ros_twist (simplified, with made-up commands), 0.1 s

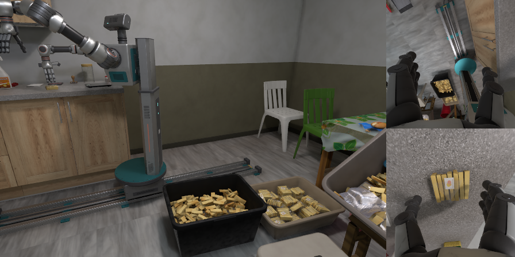R 721 -97 990, -1 0 -100, -64 77 1, 121, tips 0 -70 145, 23 69 146, 0 69 146, -23 69 146. L 591 339 1214, 0 0 -100, 0 -100 0, 126, tips 0 76 145, 23 -74 147, 0 -74 147, -23 -74 147. Base. Camera -563 1682 1205, 6 -94 -33, -100 -6 0

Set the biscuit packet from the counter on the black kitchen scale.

right_twist: {linear: {x: -0.006, y: 0.008, z: -0.043}, angular: {x: 0.00, y: -0.03, z: 0.06}}
right_gripper: {position: 0.122}
right_thumb: {thumb_x: 0.000, thumb_y: 0.000, thumb_z: 0.000}
right_index: {index_x: 0.000, index_y: 0.000, index_z: 0.000}
right_middle: {middle_x: 0.000, middle_y: 0.000, middle_z: 0.000}
right_ring: {ring_x: 0.000, ring_y: 0.000, ring_z: 0.000}
left_twist: {linear: {x: 0.000, y: 0.000, z: 0.000}, angular: {x: 0.00, y: 0.00, z: 0.00}}
left_gripper: {position: 0.126}
left_thumb: {thumb_x: 0.000, thumb_y: 0.000, thumb_z: 0.000}
left_index: {index_x: 0.000, index_y: 0.000, index_z: 0.000}
left_middle: {middle_x: 0.000, middle_y: 0.000, middle_z: 0.000}
left_ring: {ring_x: 0.000, ring_y: 0.000, ring_z: 0.000}
cmd_vel: {linear: {x: 0.000, y: 0.000}, angular: {z: 0.00}}
